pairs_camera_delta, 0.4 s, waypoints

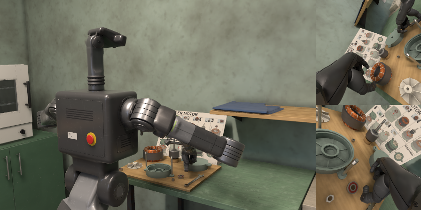R 140 325 1534, 2 99 15, 7 -15 99, 26, tips 16 18 106, 16 76 108, 6 44 74, -10 40 66, -21 39 60. L -120 168 1691, 29 84 45, -92 38 -12, 29, tips 15 -16 124, 15 -77 125, 6 -44 74, -10 -40 66, -21 -39 60. Base. Camera 595, -2 -99 -15

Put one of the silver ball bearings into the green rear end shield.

R: position x=-31 y=-7 z=-42 rotation rx=+0.2 ry=+8.9 rz=+1.3 grip=+1 thumb thumb_x=+0 thumb_y=+0 thumb_z=+0 index index_x=-1 index_y=+0 index_z=+0 middle middle_x=+0 middle_y=+0 middle_z=+1 ring ring_x=+0 ring_y=+0 ring_z=+0 little little_x=+0 little_y=+0 little_z=+0 | L: position x=+0 y=+0 z=+0 grip=+1 thumb thumb_x=+0 thumb_y=+0 thumb_z=+0 index index_x=+0 index_y=+0 index_z=+0 middle middle_x=+0 middle_y=+0 middle_z=+0 ring ring_x=+0 ring_y=+0 ring_z=+0 little little_x=-1 little_y=+0 little_z=+0 | base forward=+0 left=+0 turn_left=+0.0
